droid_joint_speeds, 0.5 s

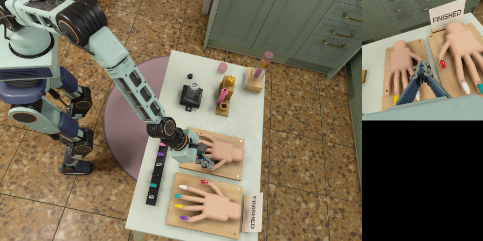R joints 47 58 2 81 -100 -16 -101, 607 -476 50, 64 -23 -74, -34 -94 0, 0. Torso joints 403. Camera 319 -789 1021, 20 45 -87, 98 -16 13

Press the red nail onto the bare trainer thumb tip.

[-0.09, -0.20, -0.14, 0.11, -0.12, -0.08, 0.21, 0.87, 0.001]
